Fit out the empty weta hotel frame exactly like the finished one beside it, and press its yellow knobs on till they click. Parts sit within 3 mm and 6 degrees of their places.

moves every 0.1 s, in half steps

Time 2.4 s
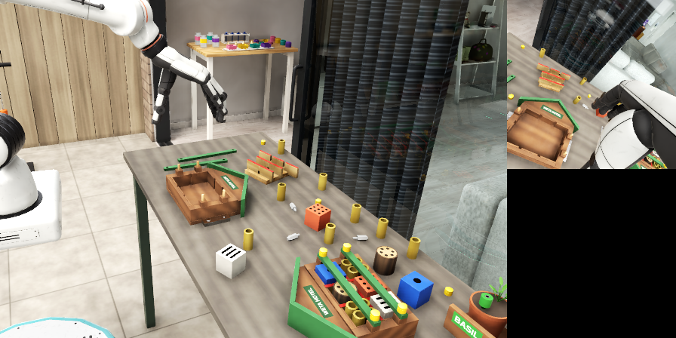C526 R460601535500600500594500534136t521485675i530648677m506649678r482650673l460647646e329525510

hold
R498504499
R498518499e500518500
R500534500e500536500
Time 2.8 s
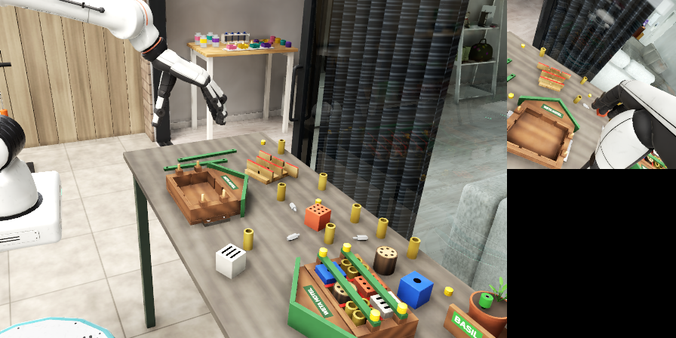C526 R460604535500600500594500534136t521485675i530648677m506649678r482650673l460647646e329526510

R500546500e500544500
R500552500e502542501
R498546499e500540500
R498540499e500540500
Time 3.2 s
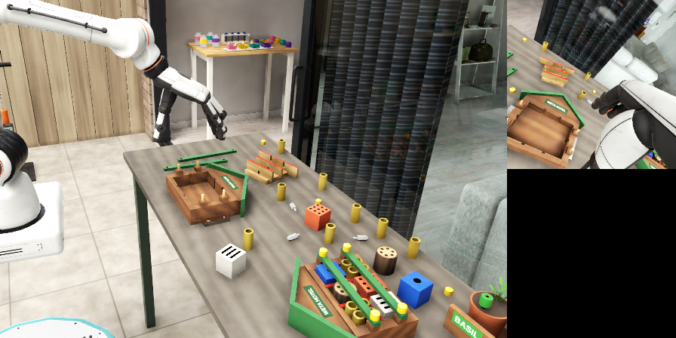C526 R460614535500600500594500534136t521485675i530648677m506649678r482650673l460647646e329535510

R500536497e500540500
R501536498e500540500
R500528500e498540499
R498516499e497530500
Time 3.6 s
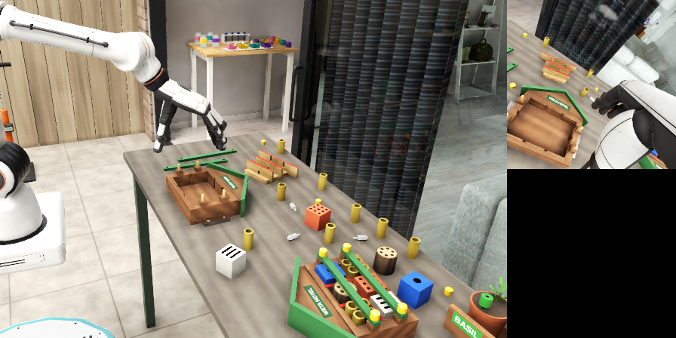C526 R460621535500600500594500534136t521485675i530648677m506649678r482650673l460647646e329544510

hold
R500498500
hold
hold
hold
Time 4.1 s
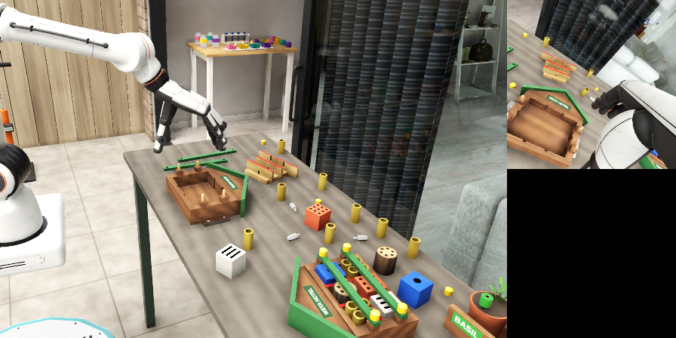C526 R460621535500600500594500534136t521485675i530648677m506649678r482650673l460647646e329546510

R498500499
Ri501500500m501500500r500478502l501493503
Ri503500500m502500500r501439488l503462509
Ri503500500m503500500r503413448l509419487
Rr503436425l509419447
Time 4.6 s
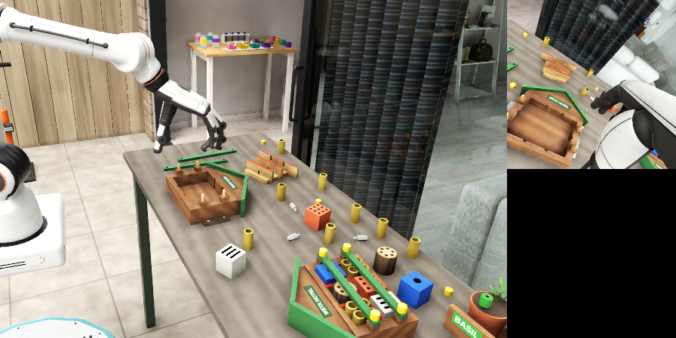C526 R460621535500600500594500534136t521485675i532648677m507649678r483602667l462620654e329546510

Rr502474439l505454435
Rr501498473l501491459
Rl501501487
Ri501500500r500500498l501500497
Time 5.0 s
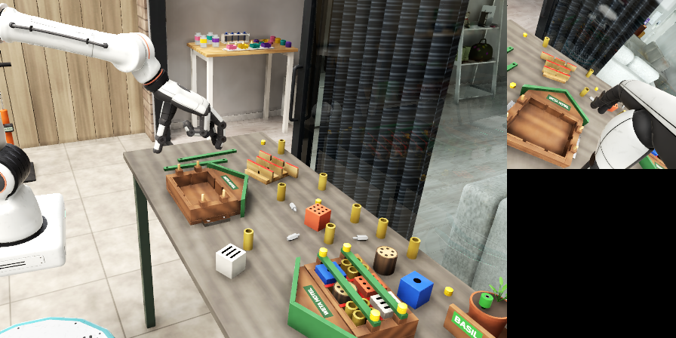C526 R460621535500600500594500534136t521484675i533648677m509649678r486557596l469554590e329546510

Rl501500497 B502495501
Rr500500499l501500497 B506485504
B510472508
Rl501501498 B514460511
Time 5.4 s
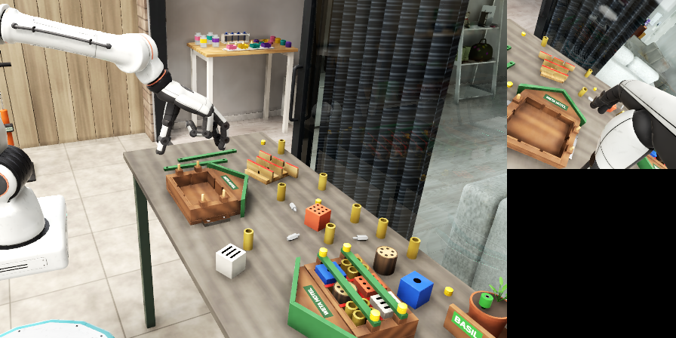C526 R464621532500600500594500535136t521484675i534648677m509649678r486557594l470554587e333546505

Rl500501499 B518451514
Rl500501499 B520445515
Rl500501499 B522442516
B522442516
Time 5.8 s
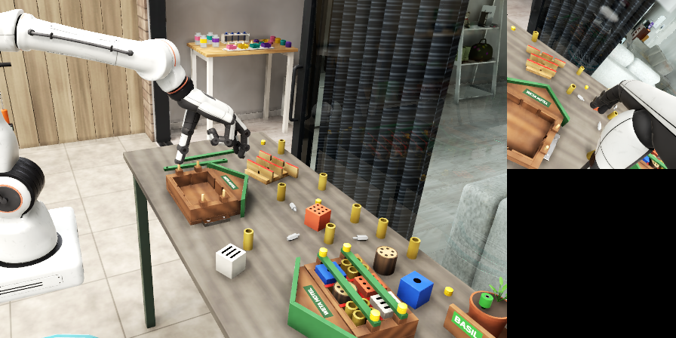C526 R479621519500600500592500539136t521484675i534648677m509649678r486557594l470555585e349546486

B520445516
B517451514
B515460511
B511471508
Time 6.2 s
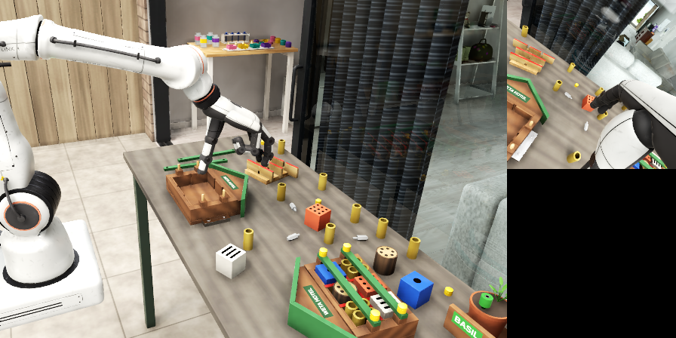C526 R494621507499600500590500543136t521484675i534648677m509649678r486557594l470556585e365546470

B506483505
hold
hold
hold
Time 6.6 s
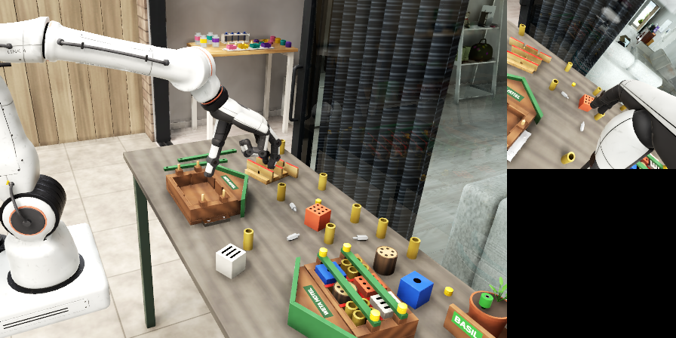C526 R496621506499600500590500544136t521484675i534648677m509649678r486557594l470556585e369546467

hold
hold
R506502522t500504501i500493501m500496500
R514506545t500510501i500487501m500490500
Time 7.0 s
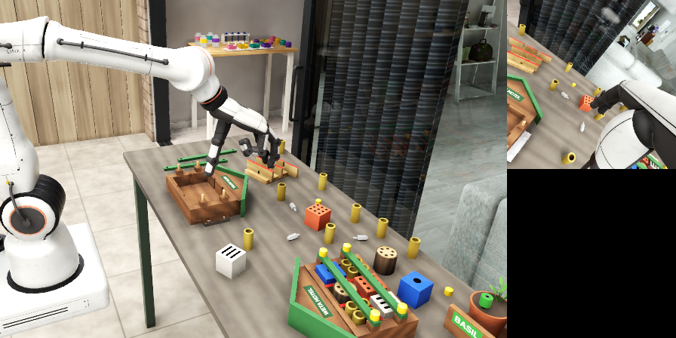C526 R497621507500600500590500544136t521485675i534646678m509648678r486557594l470556585e369546467

R521514570500496500500t500511501i500486500m500488500
R526522586500492500500t500513500i500489500m500488500
R529528593501492498500t500512500i500488500m500488500
R529530596501492498500t500512500i500487500m500488500
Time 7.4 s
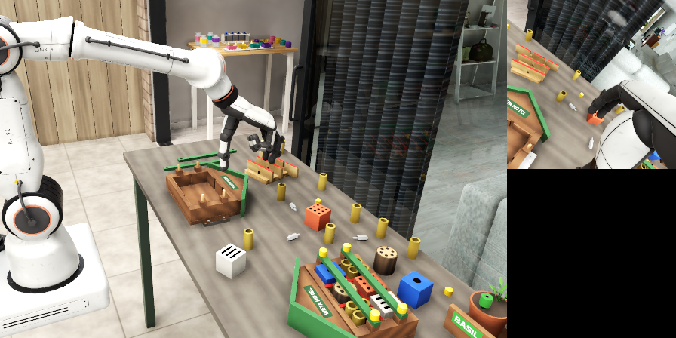C526 R501625522499600499588501547112t522500677i534630678m509634678r486557594l470556585e381545469

R527530595501492498500t500513500i500488500m500488500
R528530597504492498500t500512500i500488500m500488500
R529530596504492498500t500511500i500488500m500488500
R527530595504492498500t500510500i500488500m500488500
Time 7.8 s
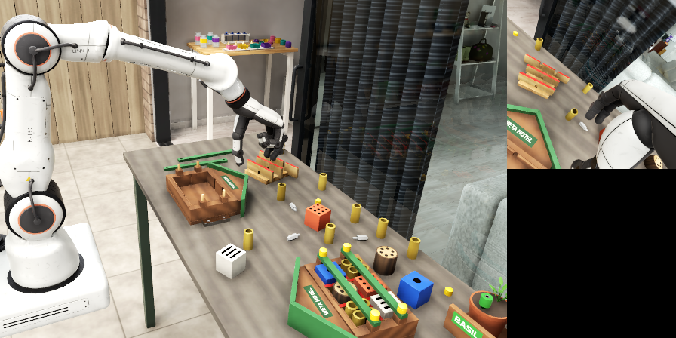C526 R508633545499600499585502553076t522517677i534612678m509616678r486557594l470556585e395546476

R527530595504492498500t500510500i500488500m500488500
R527530595502494497500t500509500i500488500m500488500
R529530596502492497500t500509500i500488500m500488500
R529530596503492500500t500510500i500488500m500488500
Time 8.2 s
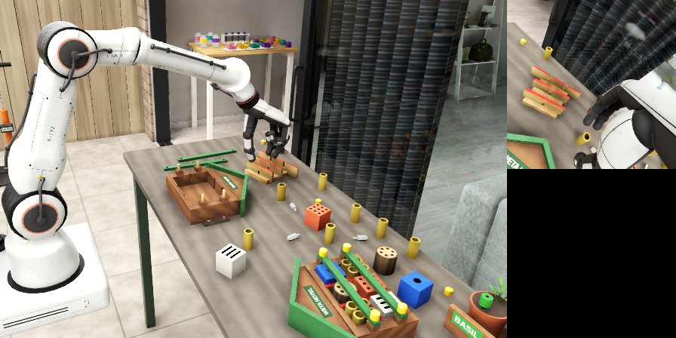C526 R514640567499600499582501558049t522528677i534596678m509601678r486557594l470556585e408550487

R530528594503492500500t500510500i500494500m500488500
R529528593504492498500t500510500i500494500m500494500
R529528593504492498500t500511500m500495500
R527530595502494497500t500503499i499496499m500497499r500500499
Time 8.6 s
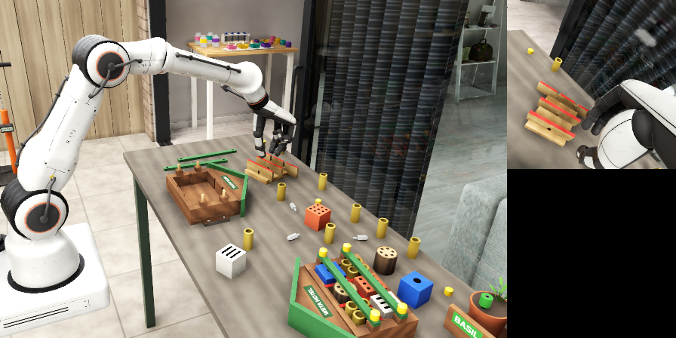C526 R520645585499600499578502562029t522539677i534588678m509590678r486557594l470556585e420559500

R527530595502494497500t501514496i499492497m500490497r500501497l500500497
R529530593504492498500t500503500i500501500m500498500r500501500l501500500
R529528588504492498500t500506499i500498500m500498499r500500499l500500499
R525528581t501513496i499494498m500495497r500500497l500501497
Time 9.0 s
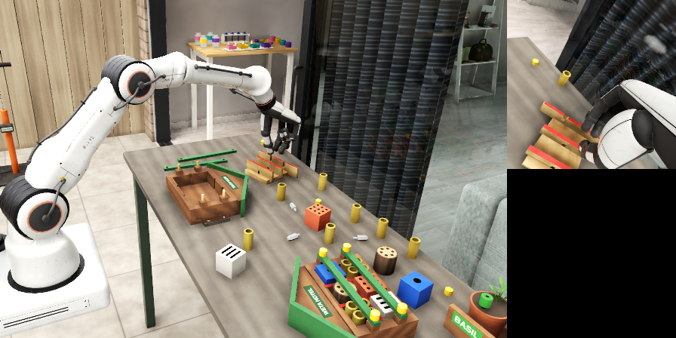C526 R527653608499600498574502567015t522548675i533585677m509585677r486557593l470556584e431573514

R517526557504498498500t499498501i500501501m500501501r500500501l500500501
R510522530t500502500i499500500m500499501r500500499l501500500
R506510509t499490504i501507502m500505503r500500503l500500502
Rl500500501
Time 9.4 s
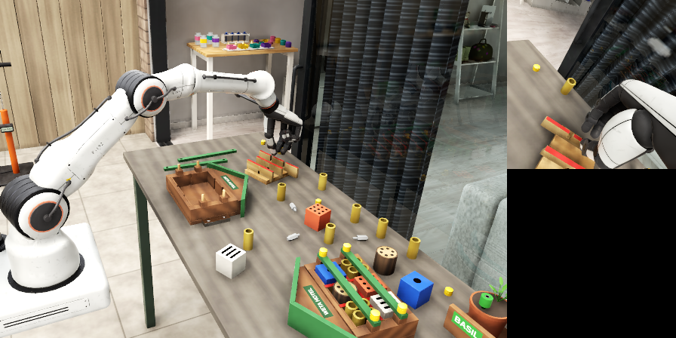C526 R529658617499600499574501568011t522551675i533583677m509584677r486557592l470556583e434582520

hold
R500498497t500498500
hold
hold
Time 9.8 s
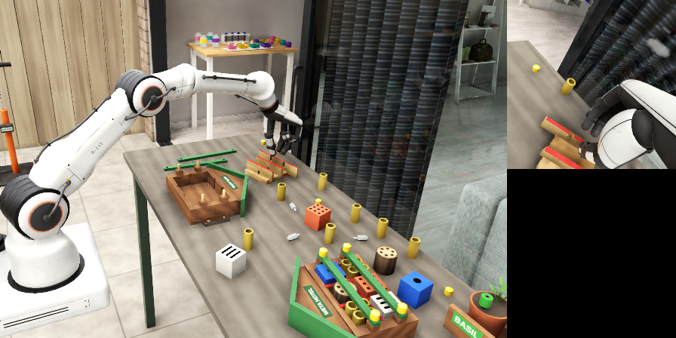C526 R529658617500600500574500568019t521546677i534587678m509586678r486557594l469556584e434581520

R500496497
hold
R498496496
hold
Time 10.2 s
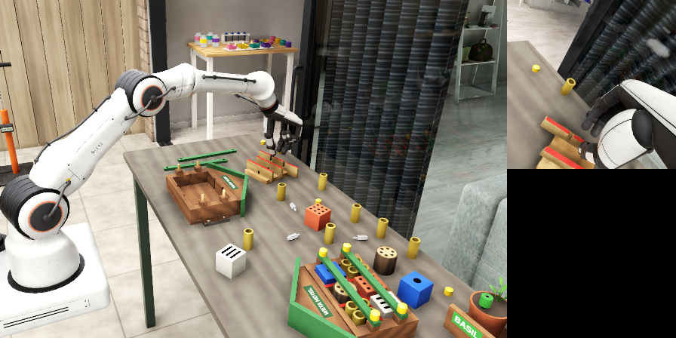C526 R529658617500600500574500568019t521546677i534587678m509586678r486557594l469556584e434581519

hold
R500496497
R501506496
R504522491
R504536491
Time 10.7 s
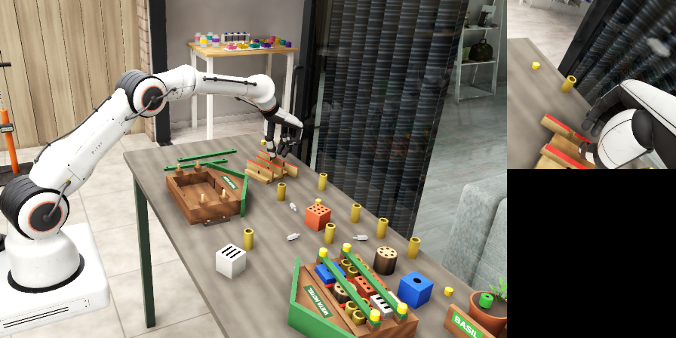C526 R530662616500600500574500568019t521546677i534587678m509586678r486557594l469556584e435581519

R502536494
R500524497
R500508497
hold
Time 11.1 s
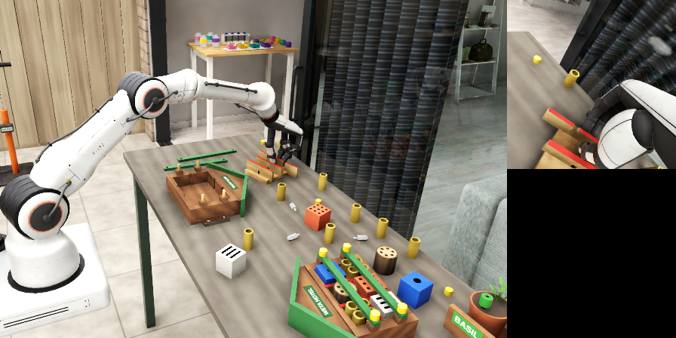C526 R530666616500600500574500568019t521546677i534587678m509586678r486557594l469556584e435583520

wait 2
Rt500505500i500495500m500495500
hold
Rt500505500i500494500m500494500
Rt500504500i500494500m500495500
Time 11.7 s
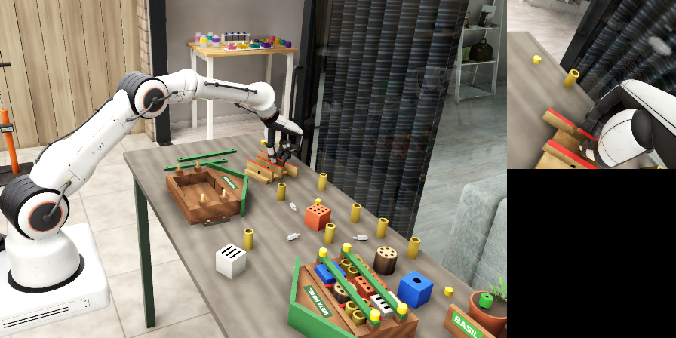C526 R530666616500600500574500568009t522551677i534582678m509581678r486557594l469556584e435582520

Rt500504500i500495500m500495500
Rt500502500i500494500m500499500
Rt500505498i499497499m500498498r500500499
Rt501513495i498494497m500494496r500500496l501500497
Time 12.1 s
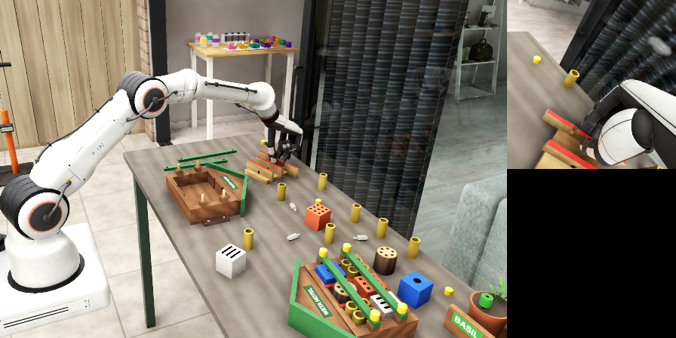C526 R530666616500600500574500568005t522552677i534578679m509579678r486557594l469556584e435582520

Rt502521492i498491495m499491495l501501496
Rt502521493i498490496m499491496r500500496
Rr500500496l501501496
Rr500500496
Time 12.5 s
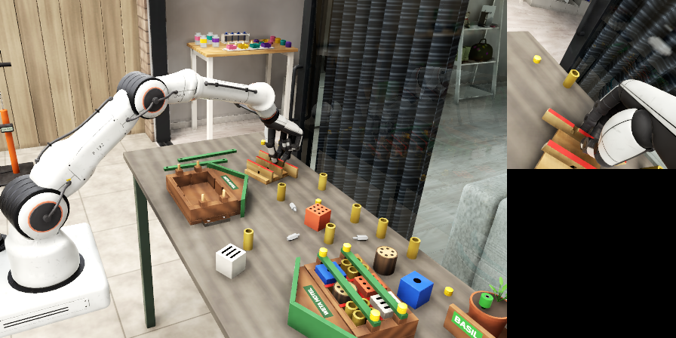C526 R530666616500600500574500568003t522554676i534578678m508578678r486557588l470557580e435582520

Rm500490496r500501496l501501497
Rr500501496l500501497
hold
R498484496t502519493m499490495r499501496l500501497
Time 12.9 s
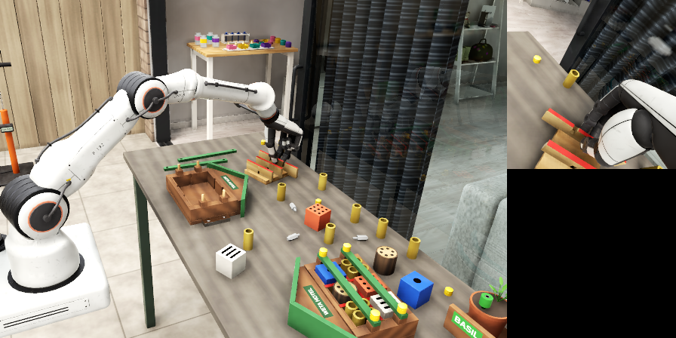C526 R530666616500600500574500568003t522554676i534578678m509578678r486558584l470558576e435582520

R495464494
R481442481l500501497
R461432462r500502498
R441438445500504500500
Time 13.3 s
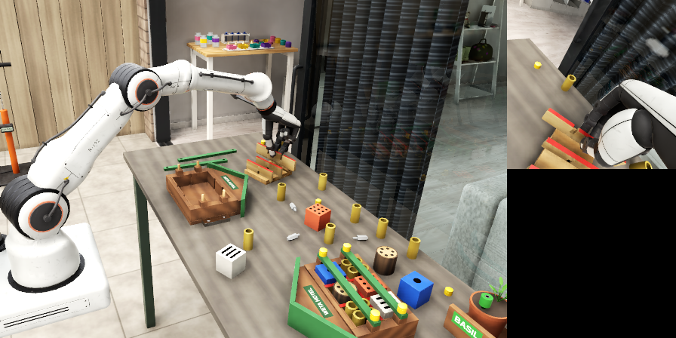C526 R526656612500600500574500568003t522554676i534578678m509578678r486559580l469559573e431574515

R426458431498510499500
R418476425497512500500
R416480421499512502500
R418480422499512502500
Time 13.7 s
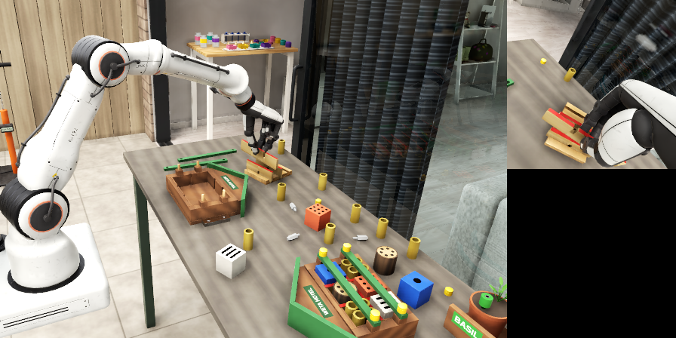C526 R510649597501600501579498561003t522554676i534578678m509578678r486560580l469559572e415557502

R418482422497510500500
R417482424496510502500
R416482421496512502500
R416480421498512503500
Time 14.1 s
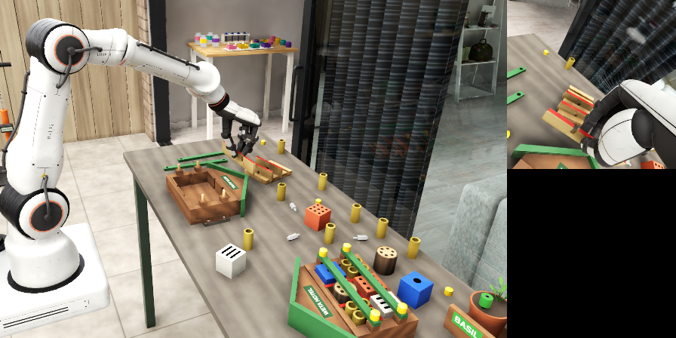C526 R492646580502600501584498554003t522554676i534578678m509578678r486560580l469559572e399548486

R417480424498512503500
R417482424496512502500
R418486422496512502500
R428502432496508502500
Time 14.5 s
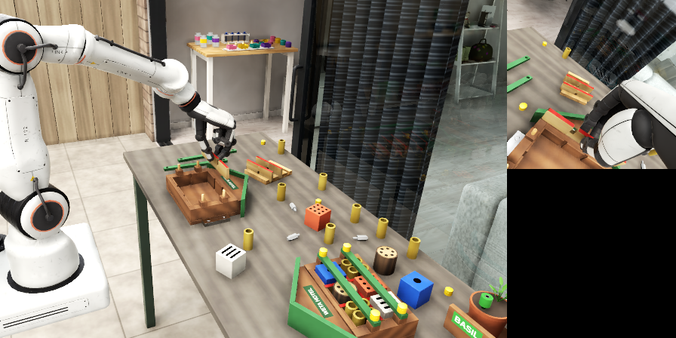C526 R475642563502600501589497546003t522554676i534578678m509578678r486560580l469559572e382545469

R445530450
R466548468
R486548485498500503500
R497532498
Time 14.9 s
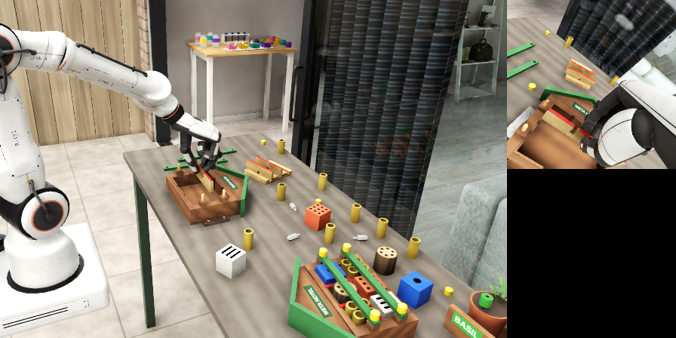C526 R467650556502600500589498545003t522554676i534578678m509578678r486560580l469559572e378545464

R500516500
hold
hold
R500504497
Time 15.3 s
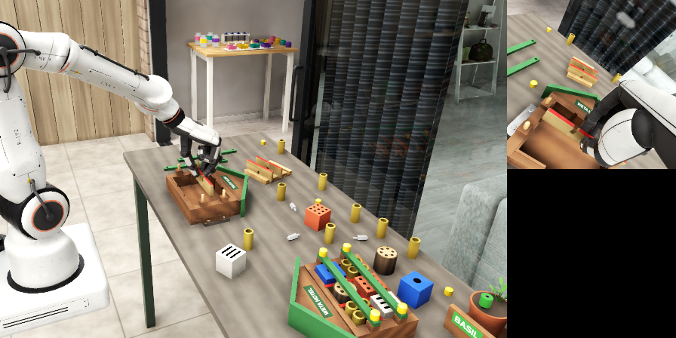C526 R466652556501600499589499545003t522554676i534578678m509578678r486560580l469559572e379545465

R500510500
R500512500
R500510500500500497500
R498510499
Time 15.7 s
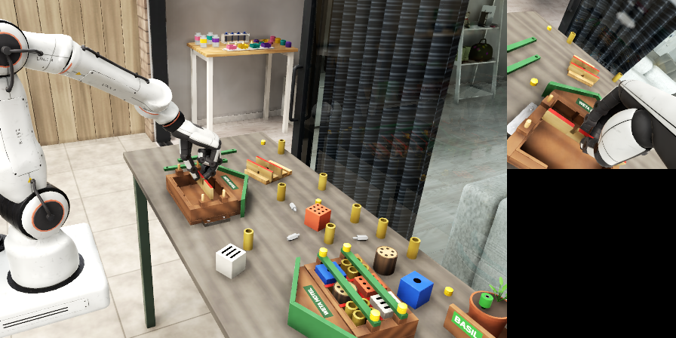C526 R467655556502600499589498545003t522554676i534578678m509578678r486560580l469559572e380545466

R498512499
R500516497
R500516497
R500510497
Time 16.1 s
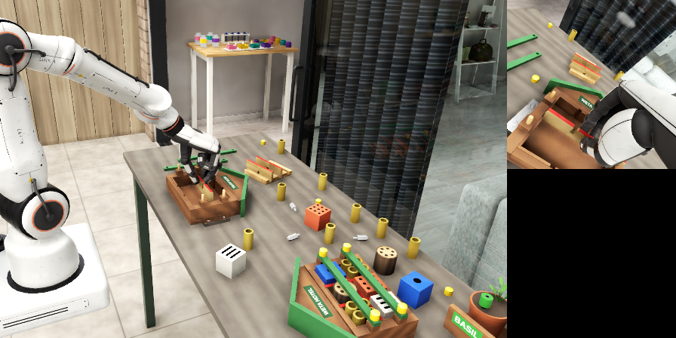C526 R466658556502600499589498545003t522554676i534578678m509578678r486560580l469559572e381545467

hold
hold
R500514500t503518494i497489496r499501499
R500528500
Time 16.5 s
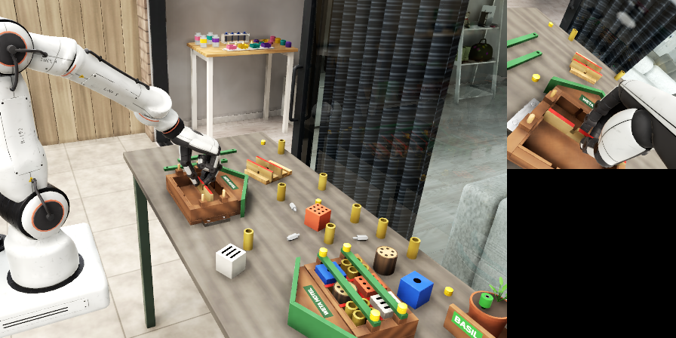C526 R466661556502600499589498545003t522554676i533578678m509578678r486561579l469559572e381545468

R501534498
R501528498
R500516497
R498504499
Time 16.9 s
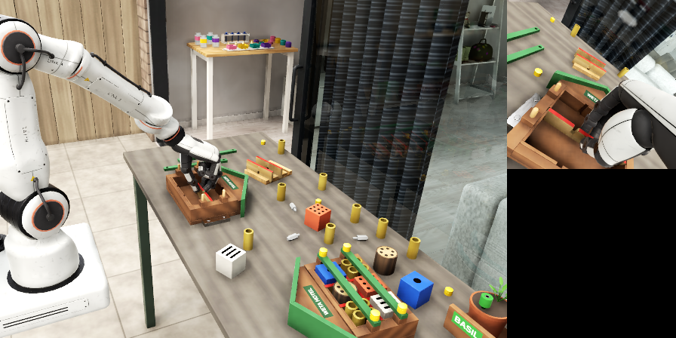C526 R467665556502600499589498545003t522554676i533578678m509578678r485561579l469559572e384545471

hold
hold
Rt501510497i499495498m500495498
Rt499500500i500499500m500499500
Rt500499500i500501500m500501500
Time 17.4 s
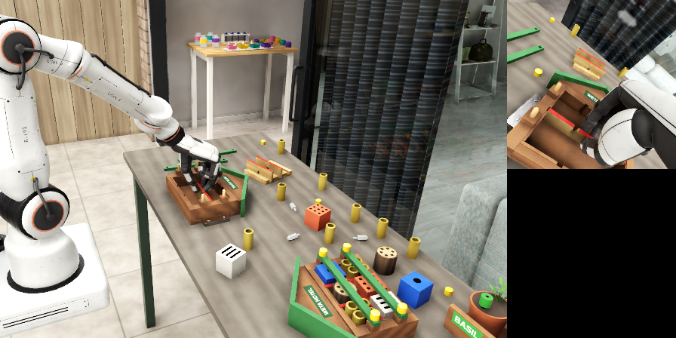C526 R467665556503600499589498545005t521552677i533578678m509578678r485561579l469559572e383545471

Rt500499500i500502500m500502500
Rt500499500i500503500m500503500
Rt500498500i500503500m500503500
Rt500497500i500503500m500503500
